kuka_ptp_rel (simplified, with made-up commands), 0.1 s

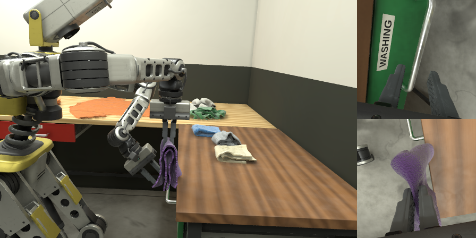R joints 100 40 -97 100 98 -88 -30, 449 -162 929, 0 0 -100, 100 0 0, 8. L joints 79 7 -124 107 25 -82 33, 418 -1 741, 70 -1 -72, -72 1 -70, 33. Torso joints 349. Base. Camera 455 -966 1184, 2 97 -22, 100 -1 5

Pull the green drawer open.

R: GRIP(5.0)
L: PTP_REL {A1 -0.95, A2 -0.38, A3 -0.34, A4 -2.76, A5 -0.67, A6 1.64, A7 -0.48}
